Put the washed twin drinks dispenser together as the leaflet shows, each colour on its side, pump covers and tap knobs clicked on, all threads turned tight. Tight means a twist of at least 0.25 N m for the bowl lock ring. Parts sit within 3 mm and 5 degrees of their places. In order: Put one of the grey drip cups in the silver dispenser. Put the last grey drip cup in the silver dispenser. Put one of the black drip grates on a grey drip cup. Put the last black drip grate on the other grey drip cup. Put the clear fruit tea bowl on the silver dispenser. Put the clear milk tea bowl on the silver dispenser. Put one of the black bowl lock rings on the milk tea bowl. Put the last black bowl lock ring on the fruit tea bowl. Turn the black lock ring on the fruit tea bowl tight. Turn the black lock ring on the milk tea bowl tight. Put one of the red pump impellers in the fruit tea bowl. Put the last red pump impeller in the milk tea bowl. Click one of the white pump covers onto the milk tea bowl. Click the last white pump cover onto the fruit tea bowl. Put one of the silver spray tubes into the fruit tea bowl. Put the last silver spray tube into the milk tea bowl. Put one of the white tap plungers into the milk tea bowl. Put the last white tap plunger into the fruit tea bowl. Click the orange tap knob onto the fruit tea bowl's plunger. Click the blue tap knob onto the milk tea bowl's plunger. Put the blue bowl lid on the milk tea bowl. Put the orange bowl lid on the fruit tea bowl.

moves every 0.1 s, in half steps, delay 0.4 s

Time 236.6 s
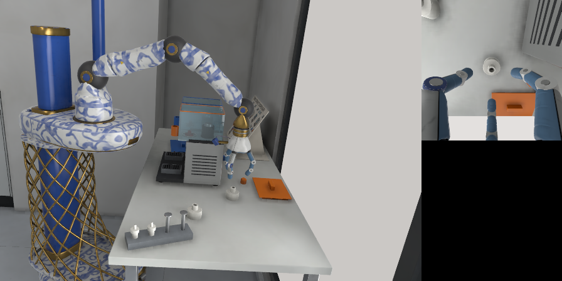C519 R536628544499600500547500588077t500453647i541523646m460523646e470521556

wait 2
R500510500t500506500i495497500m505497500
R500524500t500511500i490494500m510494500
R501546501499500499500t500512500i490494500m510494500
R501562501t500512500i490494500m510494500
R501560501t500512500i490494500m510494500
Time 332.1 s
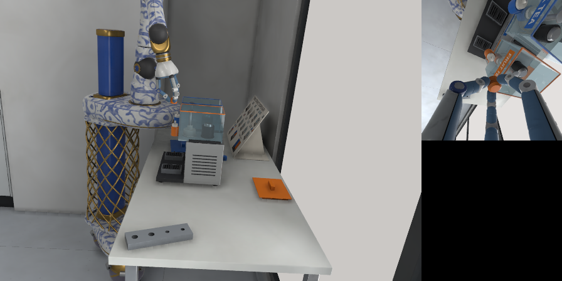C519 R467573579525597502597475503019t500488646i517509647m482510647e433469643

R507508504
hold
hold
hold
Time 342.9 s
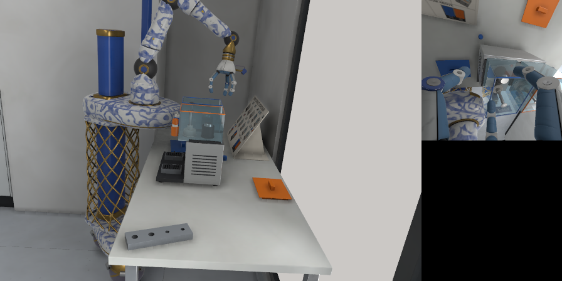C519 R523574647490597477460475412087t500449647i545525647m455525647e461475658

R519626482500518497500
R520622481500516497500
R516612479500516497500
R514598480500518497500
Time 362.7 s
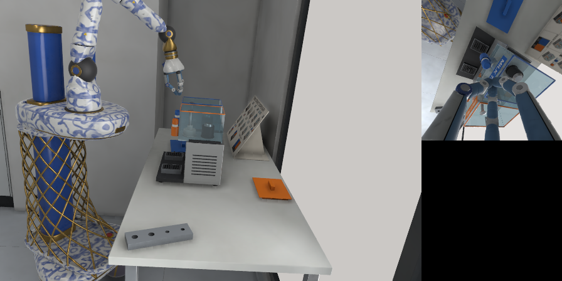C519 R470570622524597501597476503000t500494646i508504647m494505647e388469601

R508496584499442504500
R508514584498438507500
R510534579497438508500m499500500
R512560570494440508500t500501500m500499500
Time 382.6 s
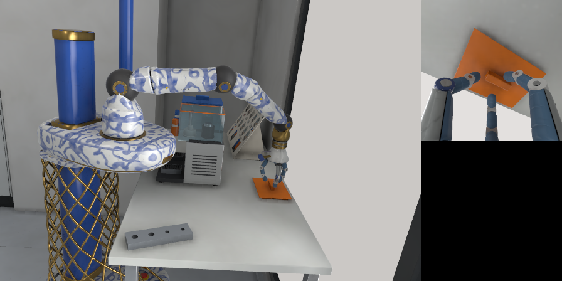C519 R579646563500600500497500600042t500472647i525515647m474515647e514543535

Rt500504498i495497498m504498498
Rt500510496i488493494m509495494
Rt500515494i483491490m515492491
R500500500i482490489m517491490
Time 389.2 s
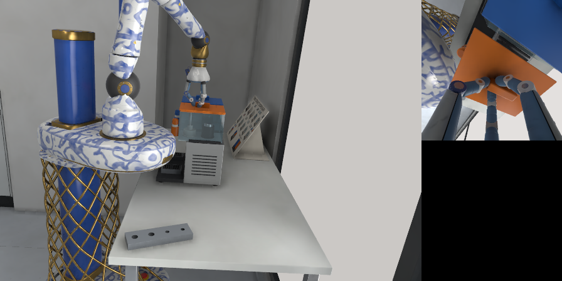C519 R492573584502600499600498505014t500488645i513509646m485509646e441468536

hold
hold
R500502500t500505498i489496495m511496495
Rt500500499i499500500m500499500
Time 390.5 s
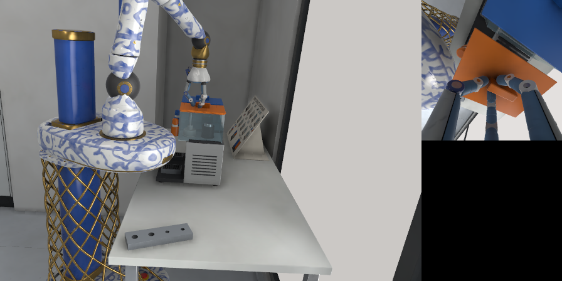C519 R493573584502600500600498505023t500482646i517511646m482510646e441468536

R500486500t500498501
R500468500t500503499i495497498m504497498
R500448500t500510497i488494495m511494495
R499446499t500502500i498499500m502499500
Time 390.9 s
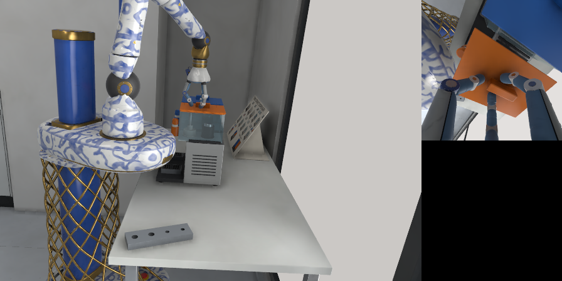C519 R493573584502600500600498505035t500476646i523513646m477513646e441468536

R500460497t500497501i503502502m497502502
R503478500
Rt500497501
R500498500
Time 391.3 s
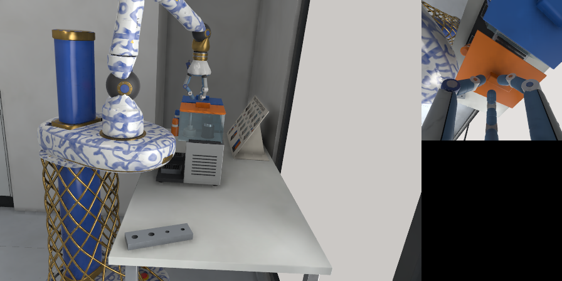C519 R492563584502600500600498505020t500481645i515509644m484509644e436468534

hold
hold
hold
R494494500t500495500i506503500m495503500
R486484500t500489500i510506500m490506500
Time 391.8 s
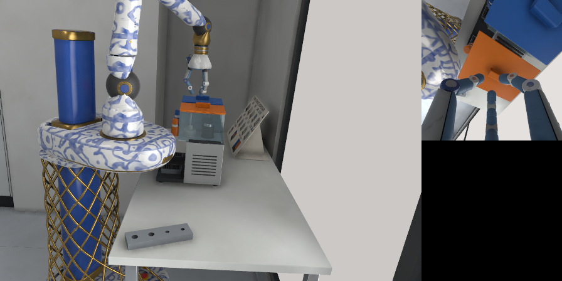C519 R493561584502600500600498505032t500476647i520512646m479512646e435468534

R469462499t500484500i514508500m486508500
R452444499t500483500i515509500m485509500
R445436498t500483500i516509500m484509500
R449440499t500487500i512507500m488507500
R463456499
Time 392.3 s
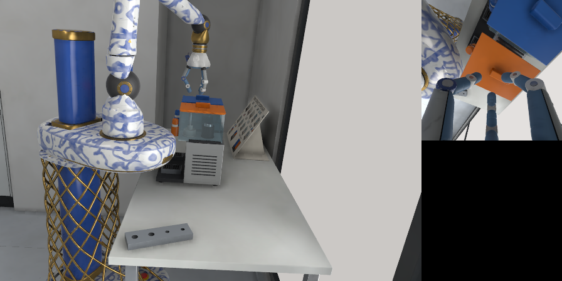C519 R489557584502600500600498505052t500465647i529517646m471517647e431467532

R479476501
R493490501
hold
hold
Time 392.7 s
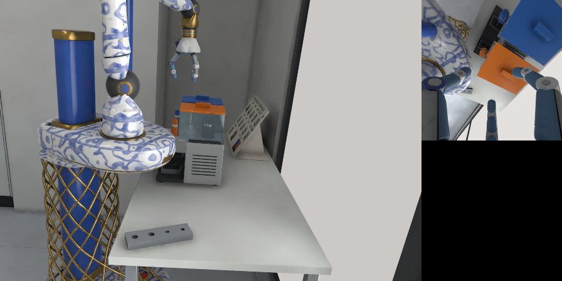C519 R479544583503600500600497505087t500448647i544526647m455526647e419468528

hold
hold
hold
hold
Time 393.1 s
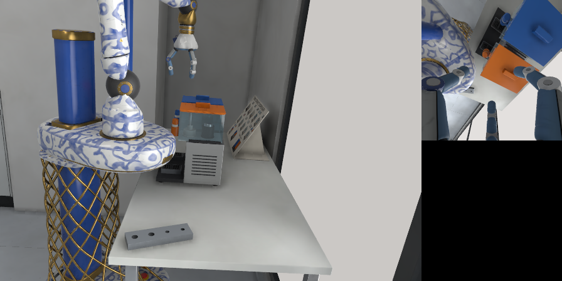C519 R478543583502600500600498505089t500447647i545526647m454526647e419468528

hold
hold
hold
hold
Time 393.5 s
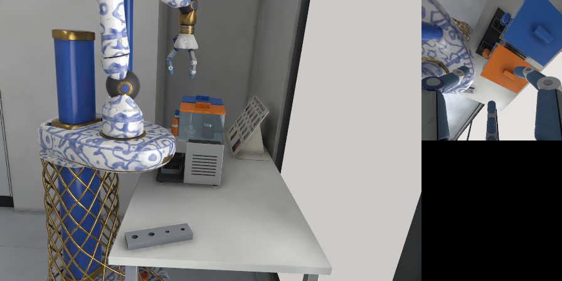C519 R478543583502600500600498505089t500447647i545526647m454526647e419468528

hold
hold
hold
hold
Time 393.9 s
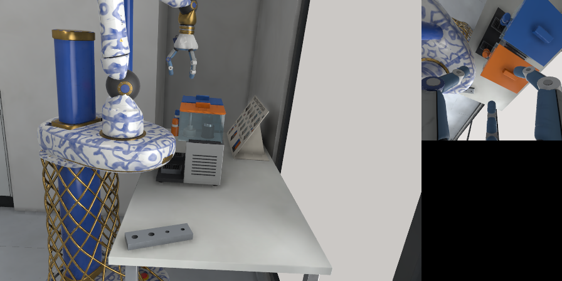C519 R478543583502600500600498505089t500447647i545526647m454526647e419468528

done
